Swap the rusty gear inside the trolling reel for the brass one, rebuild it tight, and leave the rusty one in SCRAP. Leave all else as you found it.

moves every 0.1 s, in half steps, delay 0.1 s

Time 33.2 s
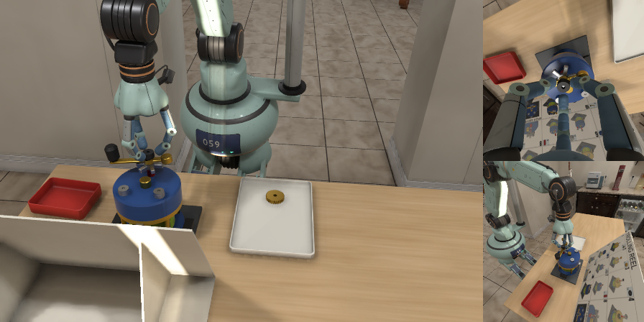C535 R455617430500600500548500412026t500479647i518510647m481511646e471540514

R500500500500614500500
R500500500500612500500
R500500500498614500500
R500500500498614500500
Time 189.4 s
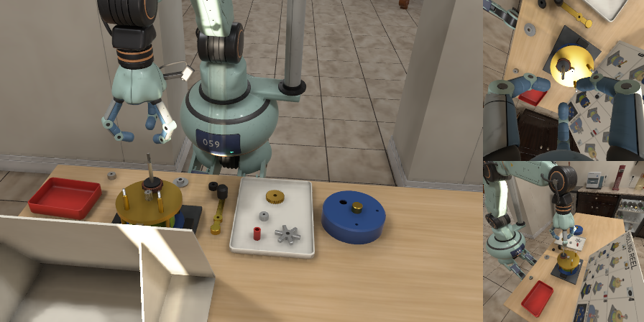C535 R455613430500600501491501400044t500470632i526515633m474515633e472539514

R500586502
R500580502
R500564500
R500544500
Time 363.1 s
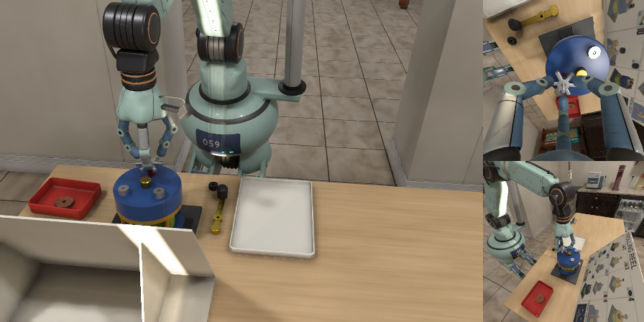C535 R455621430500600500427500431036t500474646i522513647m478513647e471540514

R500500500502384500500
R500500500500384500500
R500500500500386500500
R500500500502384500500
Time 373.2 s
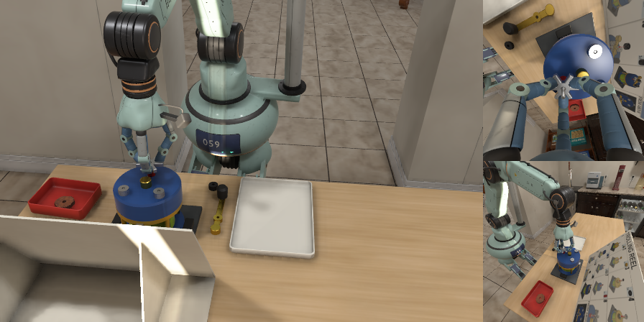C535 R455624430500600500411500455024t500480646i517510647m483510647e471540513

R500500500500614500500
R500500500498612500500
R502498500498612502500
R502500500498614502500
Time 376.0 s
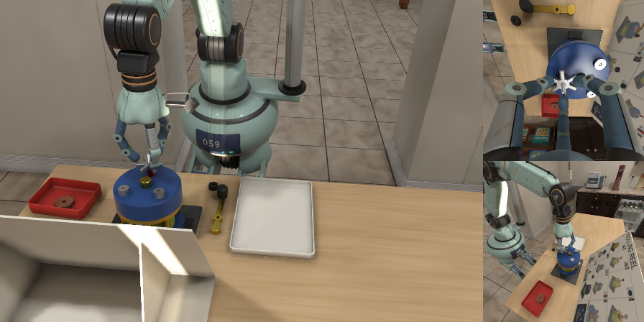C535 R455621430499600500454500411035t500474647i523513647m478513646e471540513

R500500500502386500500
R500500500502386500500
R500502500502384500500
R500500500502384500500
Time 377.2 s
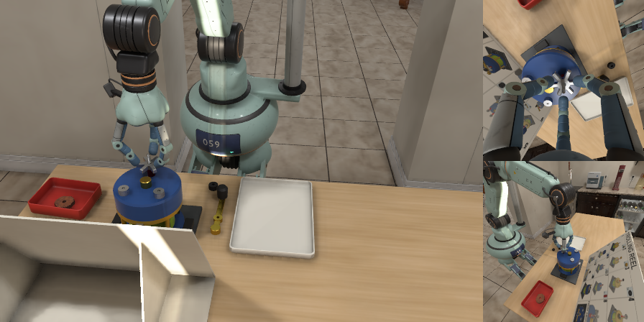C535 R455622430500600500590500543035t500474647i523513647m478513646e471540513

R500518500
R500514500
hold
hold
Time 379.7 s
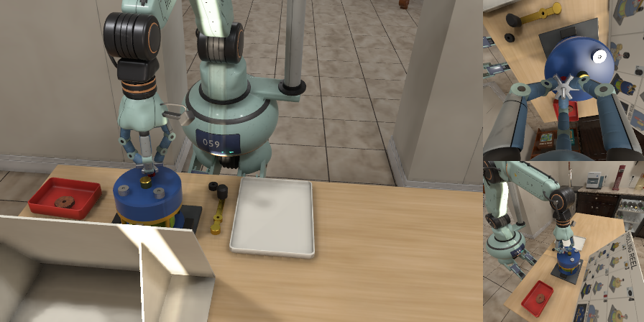C535 R455625430500600500419500441022t500481646i517510646m484510646e471540513

R500498500500552502500t500512495i484490492m515491492
R502498498500544502500t500510496i487492493m512492494
R502498498498538500500t500511495i484492492m514491493
R500498498498534500500t500513494i482490490m516489491
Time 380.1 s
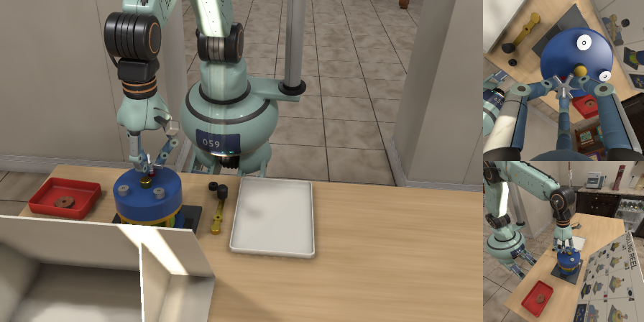C535 R455625430500600500403500475023t500481646i518509647m484511646e471541512

R500500498500530500500t500514493i480489489m517488489
R500500498500526500500i479490489
R502498498500520500500
R502498498500512500500m516488490
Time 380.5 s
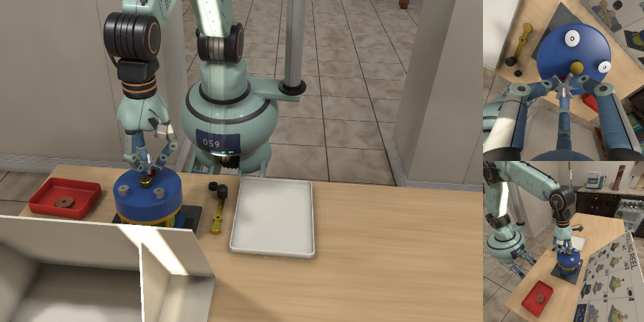C535 R455625430500600500400500501022t500481646i518508647m485511646e471540513

R500498498500508500500
R499498496500510502500i478492488m514486490
R500500500500498500500
hold
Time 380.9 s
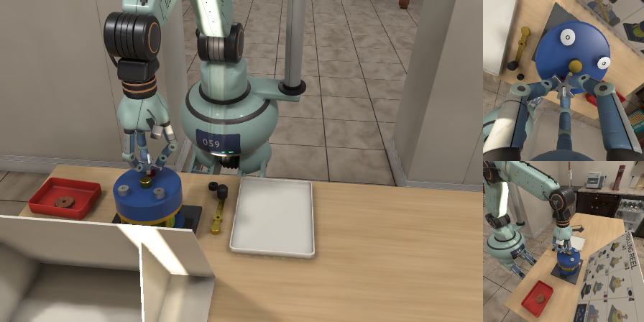C535 R455625431500600501400500508022t500481646i519507647m486512646e471540513

Ri477493489m513485491
hold
hold
R502500498500486500500t500509496i486496494m509491495
R502496498500474500500t500501499i497499499m502498499
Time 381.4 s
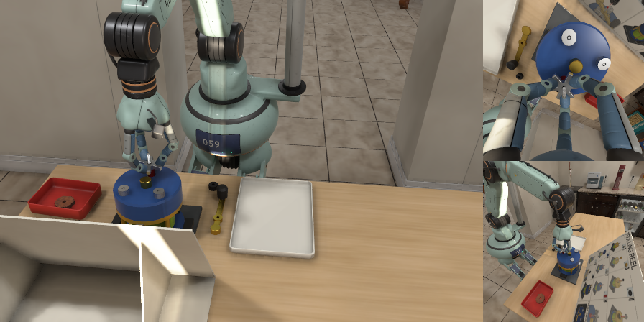C535 R455625430500600500400500505022t500481646i519508647m486511646e471540513

R500480500500482500500t500498500i502500500m499501500
R500460500t500496500i505500500m499503499
R500438502500498500500t500492500i508502499m495505499
R505432503502500500500t500491500i507505500m491504500
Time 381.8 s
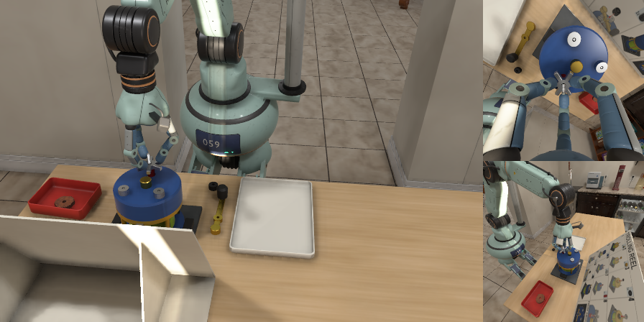C535 R455620430500600500400500492025t500479646i519509647m484511646e471540514

R521444512502508500500
R545464525500516500500t500497500i502503500
R573484541500522500500
R594504552500528500500i500501500
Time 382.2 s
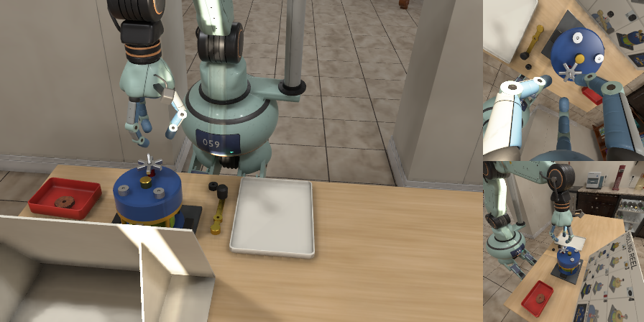C535 R460609433501600500400501498043t500470646i526514647m475515646e474536518

R599532555500530500500m499500500
R590556551500528500500
R571582539500528500500
R552602529500530500500
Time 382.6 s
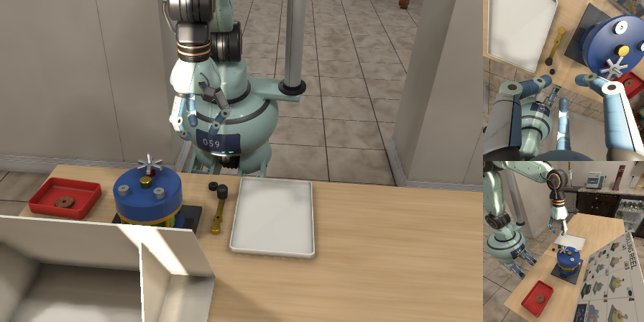C535 R481615444500600500402500519044t500470646i526515647m474515646e479530528

R535614521500530498500
R521610512500528498500
R510588506500524498500
R503562503500520500500
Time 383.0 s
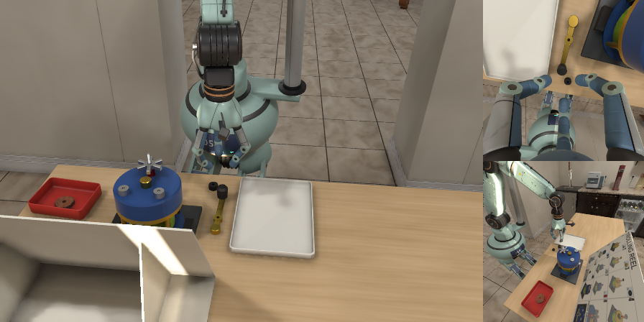C535 R489635449500600500407500538044t500470646i526515647m474515646e481532524

R500530502
hold
R500500500
hold
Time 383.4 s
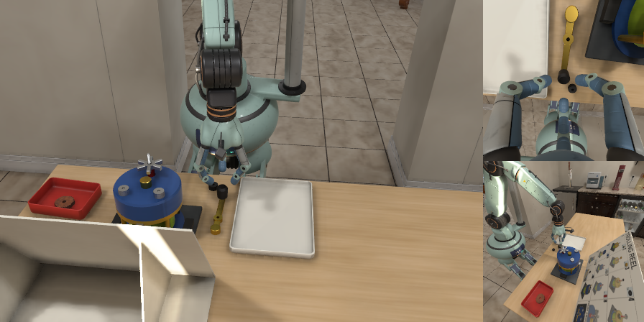C535 R489647450500600500412500548044t500470646i526515647m474515646e482534520

R500502500500502500500
R500518500500514500500
R500534500500524500500
R500540500500518500500
R500536500
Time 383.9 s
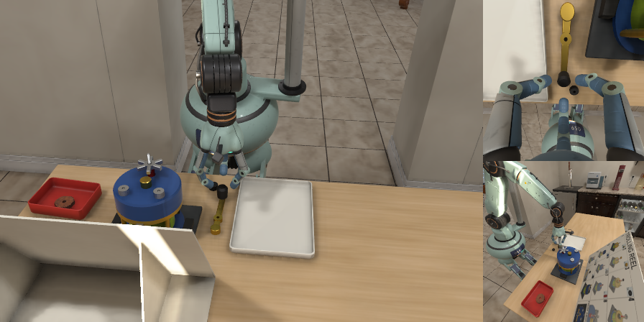C535 R489650450500600501418499557044t500470646i526515647m474515646e482536518

R500528500
R500518500
R500508500
hold
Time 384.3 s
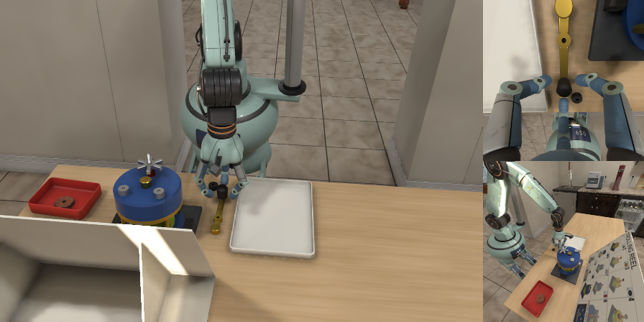C535 R489657449500600500419499559044t500470646i526515647m474515646e482538515

hold
Rt500504500i496498500m503498500
hold
Rt500504500i496498500m503498500
Rt500504500i496498500m503498500
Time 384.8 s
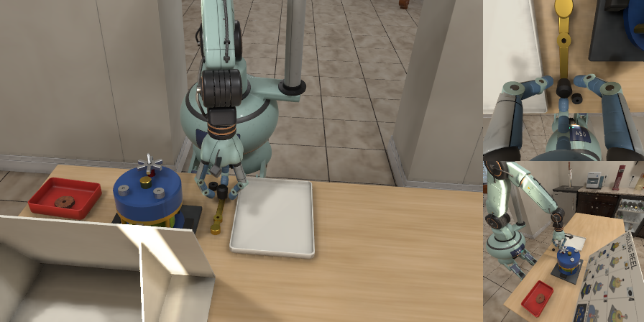C535 R489657450500600500419500559039t500473646i524513647m476514646e482538515

Rt500504500i496498500m503498500
Rt500504500i496498500m503498500
Rt500504500i496498500m503498500
Rt500504500i496498500m503498500
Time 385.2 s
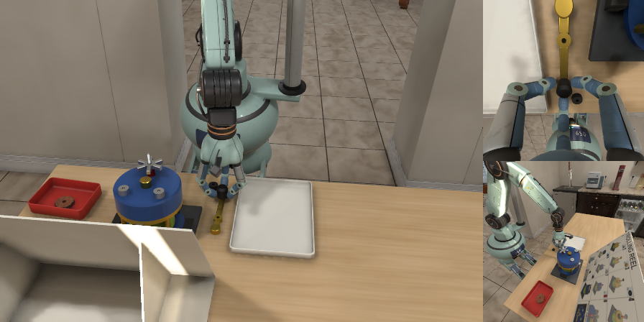C535 R489657450500600500419500559029t500478646i519511647m480512646e482538515

Rt500504500i496497500m503498500
Rt500504500i496497500m503498500
Rt500499500i499499499m501500500
Rt500505497i492495495m508495496
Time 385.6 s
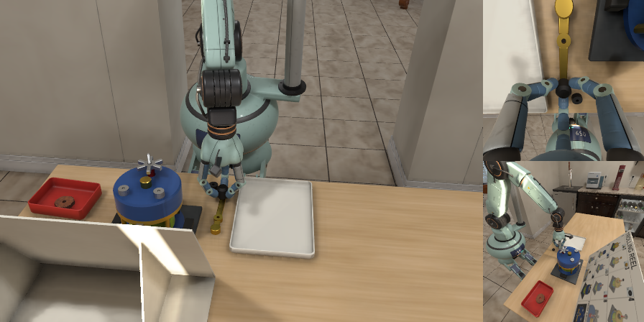C535 R489657450500600500419500559023t500482647i516509647m482511647e482538515

R500502500t500511495i484491491m515491492
Rt500516492i480489488m519489489
R500496500
R500478500
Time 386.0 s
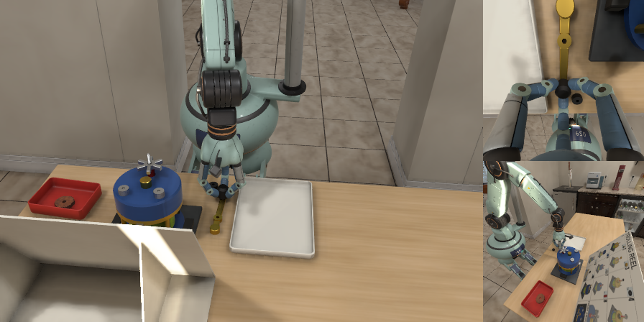C535 R489657450500600500419500559020t500483646i514508646m483509646e482538515

R500454500t500514493i482489489
R500422498
R500400498
R500388500
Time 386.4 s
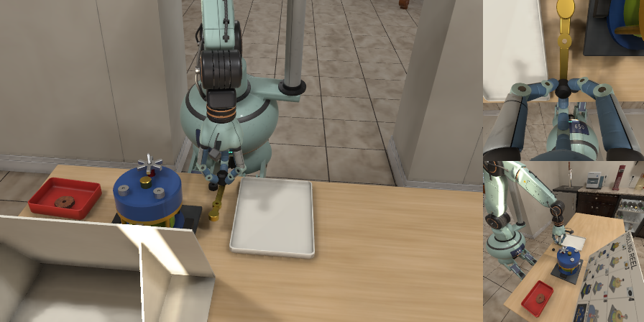C535 R489644449500600500419500559020t500483646i514508646m483509646e482535520

R500386500
R500386500
R496396499500496500500
R475412491500474500500
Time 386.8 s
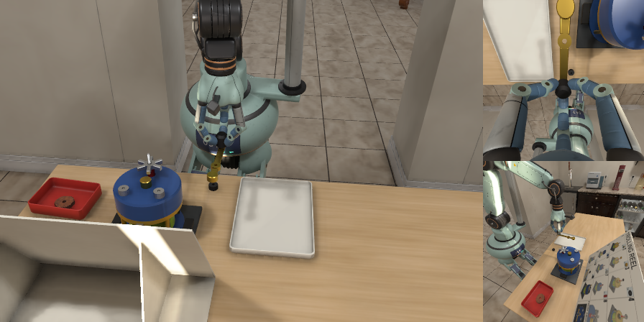C535 R489619449500600500419500558019t500483646i514508646m483509645e481529530

R450430481502448500500
R419452469502426500500
R393468461502410500500
R379480456500402502500
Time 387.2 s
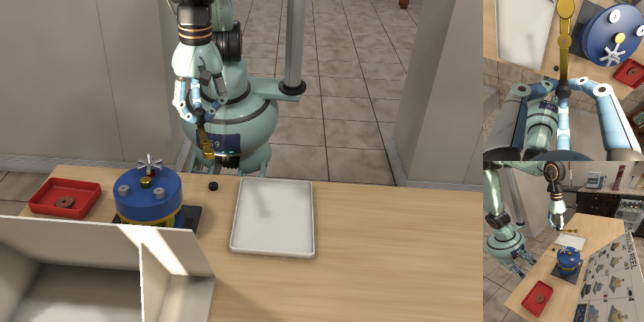C535 R476605445501600500402501518019t500483646i514508646m483509645e479529531

R379492456500400502500
R382500457500398500500
R383506457500400500500
R406518466500412502500
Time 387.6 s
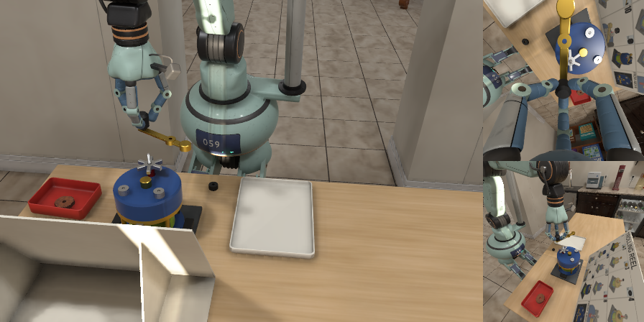C535 R450604435501600500416501446019t500483646i514508646m483509645e472535521

R435530478500430502500
R469526489500460502500
R491514496
R500506500498498500500
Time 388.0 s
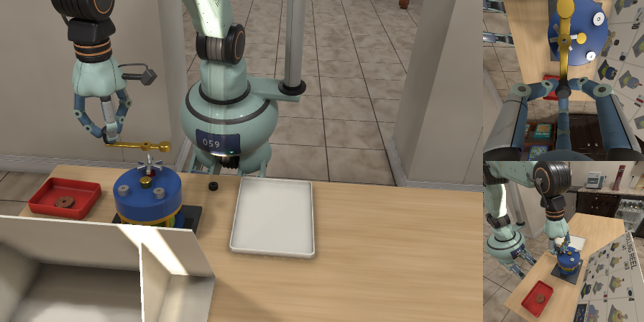C535 R437609431500600501445501416019t500483646i514508646m483509645e465542513

hold
hold
hold
R502502500
R504504501
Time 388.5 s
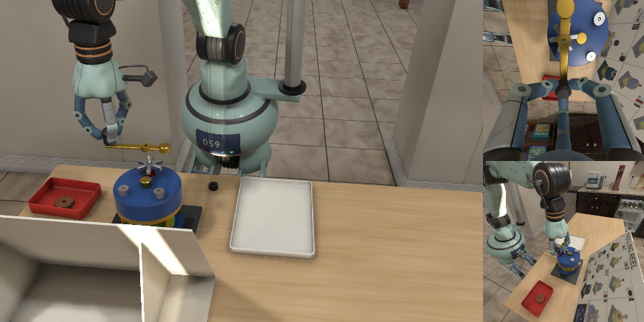C535 R438609431500600500445500416019t500483646i514508646m483509645e465541513

R503508503
R500510502
R500510500
R500510500
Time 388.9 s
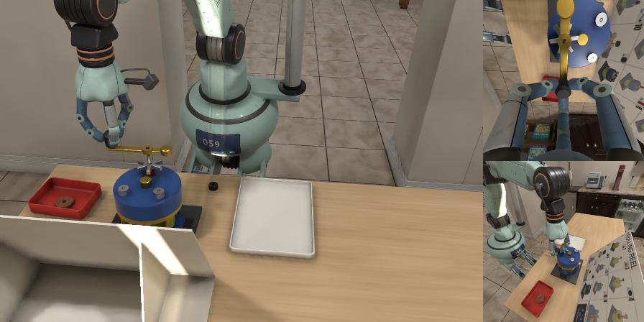C535 R438611431500600500445500416019t500483646i514508646m483509645e466541513

R500510500
R500510500t500515493i483489490
R500510500
R500510500
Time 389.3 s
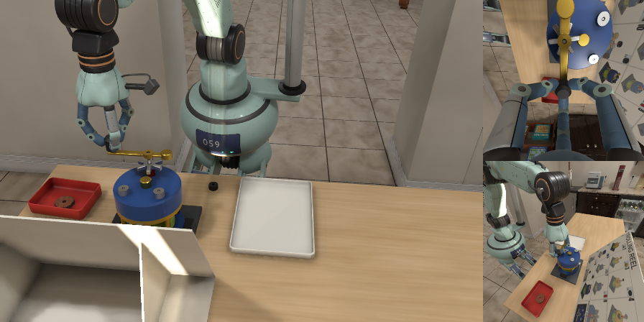C535 R438614431500600500445500416019t500483646i515508646m483509645e466541513

R500510500
R500510500
R500512500
R500512500
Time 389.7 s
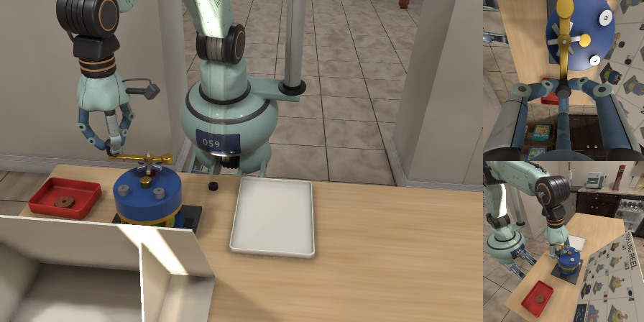C535 R438616431500600500445500416019t500483646i515508646m483510645e465541513

R500508500
hold
hold
Rt500511495i487491493m514491493
Rt500504498i495497498m505497498
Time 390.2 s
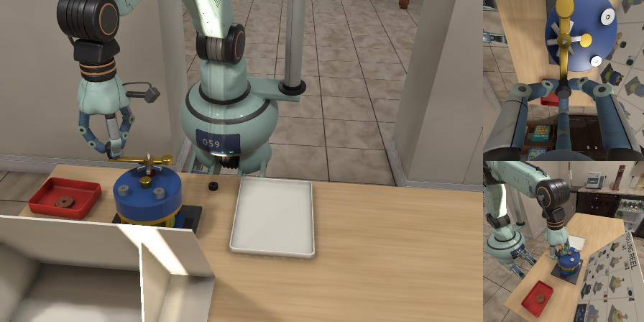C535 R438617431500600500445500416019t500483646i515508646m483510646e465542513

Rt500499500i501501500m499500500
Rt500497500i503501500m498502500
Rt500495500i504502500m496502500
Rt500493500i507503500m495503500
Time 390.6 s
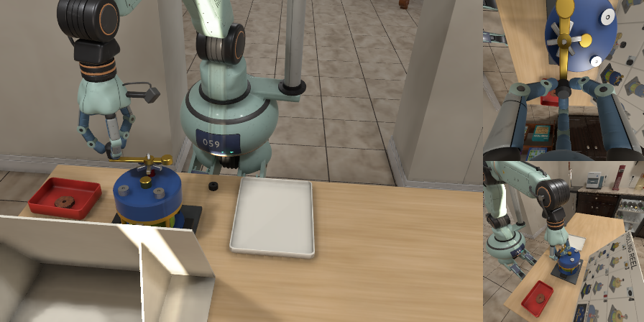C535 R438617431500600500445500416025t500480646i517510646m481511646e465542513

Ri505503500m495503500
Rt500497501
R500496500m500499500
R500484500
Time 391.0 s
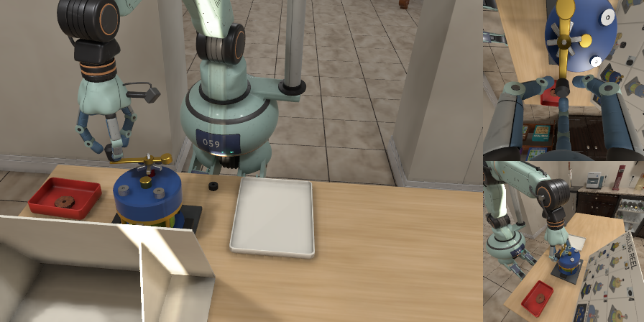C535 R438617431500600500445500416037t500474646i522512646m476514646e465542513

R500468500m502499500
R500454500
R503446503500496500500
R522452515500478500500
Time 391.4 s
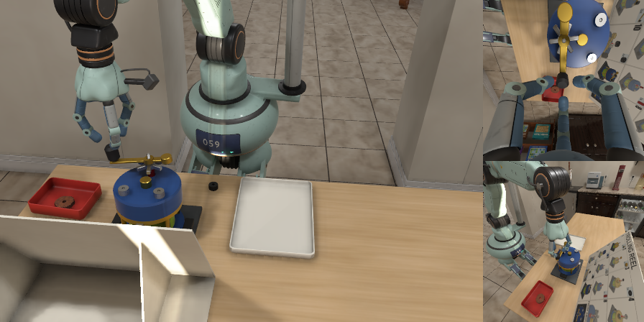C535 R438609431500600500446500416036t500474647i522513646m477513646e466541513

R548464530502456500500
R577482550502434500500
R599500564500418500500
R606518568500412500500
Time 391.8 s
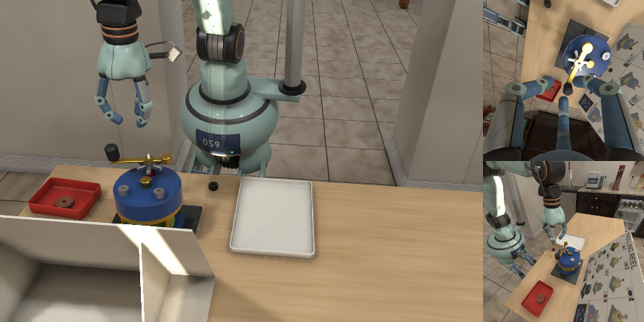C535 R451603439500600500482500402035t500474647i522513646m478513646e471535521

R603536567502410500500
R594560561504410499500
R584580555502412498500
R565598543502416498500
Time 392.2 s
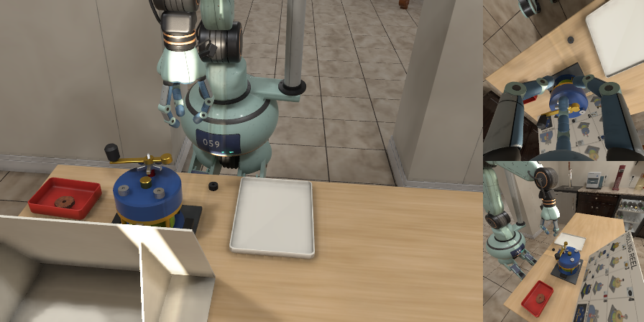C535 R473614454499600500548500412035t500474647i522513646m478513646e478527536

R548610532502418500500
R534622523502420500500
R522618514502426498500
R512594508500438498500
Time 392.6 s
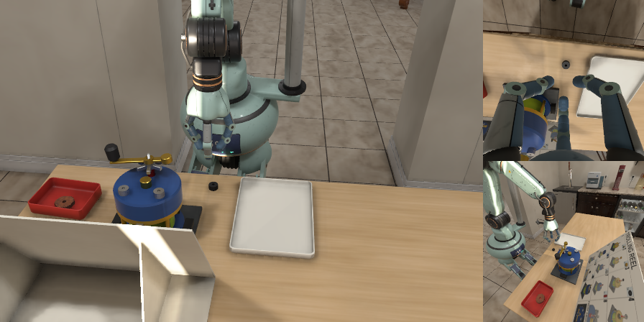C535 R483639460499600500590501456035t500474647i522513646m478513646e479528534

R503564503500454498500
R500532502500476500500
R500510500500492500500
hold
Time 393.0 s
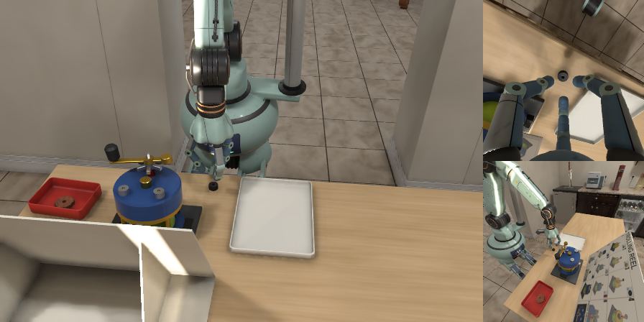C535 R484651461500600500599500484035t500474647i522513646m478513646e480531526

hold
R498518500
R498536498
R500540498
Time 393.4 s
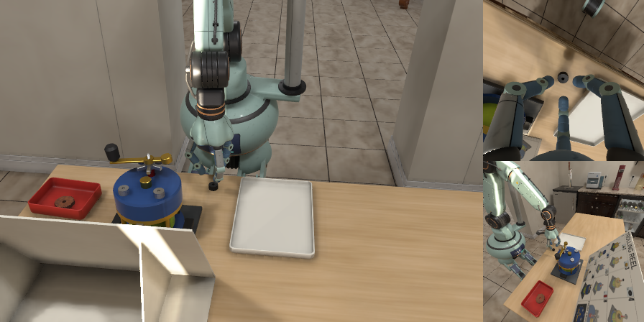C535 R483653461500600500599500484035t500474647i522513646m478513646e480532525

R500536500
R500528500
R500518500
hold
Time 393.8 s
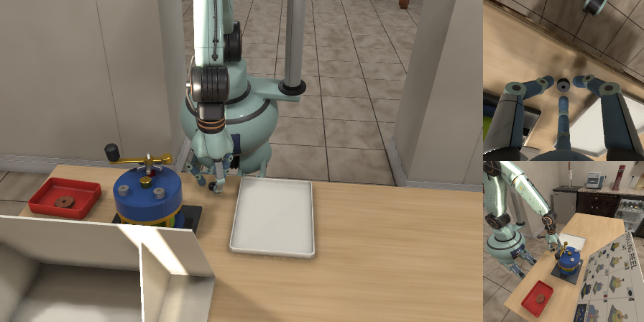C535 R483660460500600500599500484035t500474647i522513646m478513646e480534520

R500504500
hold
R500500500
Rt500505500i496498500m504498500
hold
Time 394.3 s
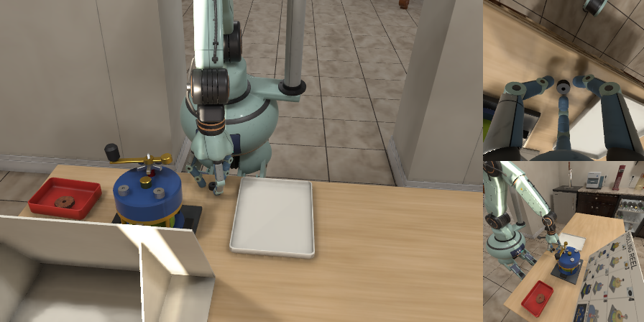C535 R483661460500600500599500484035t500474647i522513646m478513646e480535519

Rt500505500m504498500
Rt500505500i496498500m504498500
Rt500505500m504498500
Rt500505500i496498500m504497500
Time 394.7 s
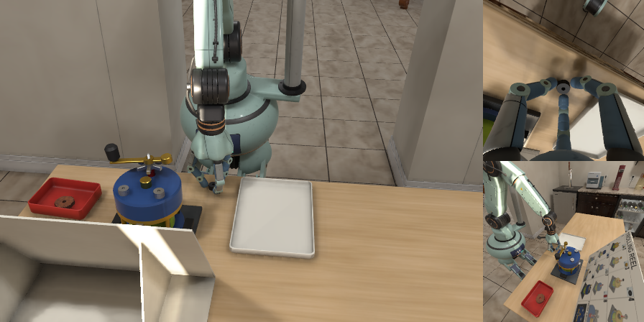C535 R483661461500600500599500484025t500480647i518511646m482511646e480535519

Rt500505500i496498500m504497500
Rt500502499i498499499m502498499
Rt500507496i492495495m508495495
Rt500511494i486491492m514492492
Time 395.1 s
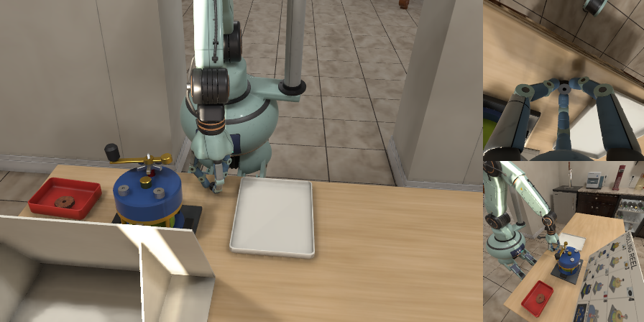C535 R483661461500600500599500484020t500484647i516510647m484510647e480535520

R500498500t500513493i485491491m516491491
R500490500
R500474500500496500500i486492492
R500446498500484500500m515490491
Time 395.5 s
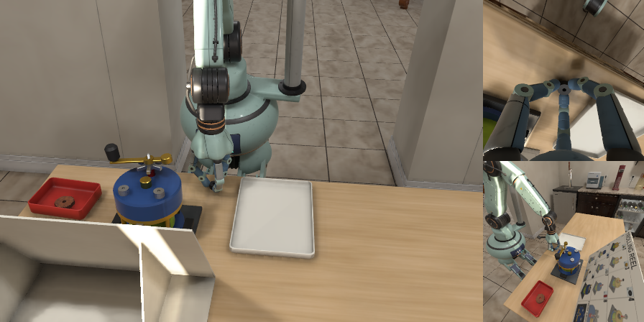C535 R483660460500600500599500484017t500485646i515508645m485510646e480535520

R497418497500468500500
R494398493500454500500
R491388490500446500500
R484386483500442500500
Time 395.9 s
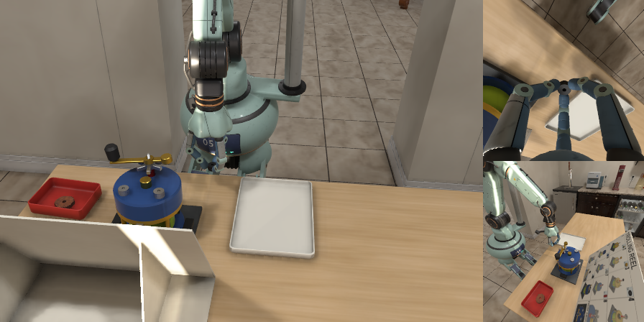C535 R483643460500600500600500506017t500485646i515508645m485510646e480529530

R478388476502442500500
R467396464502444502500
R456406453500446502500
R445424441500448500500
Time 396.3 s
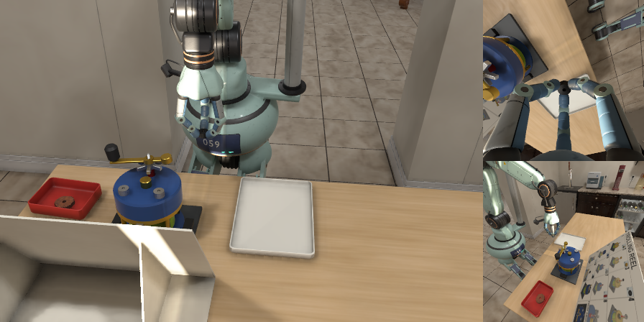C535 R478619455500600500588500548017t500485646i515508645m485510646e479527536

R437448430502450500500
R428472420502450502500
R426496420500452502500
R440518436500458500500
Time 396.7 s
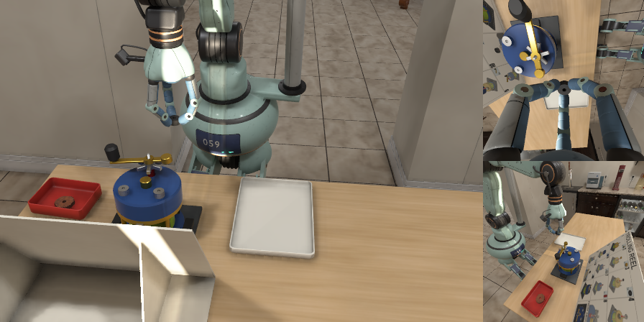C535 R467606442500600500566499575017t500485646i515508645m485509646e476532525

R459532456500466500500
R481534478498482500500i485493492m515489491
R494530493
R498516500
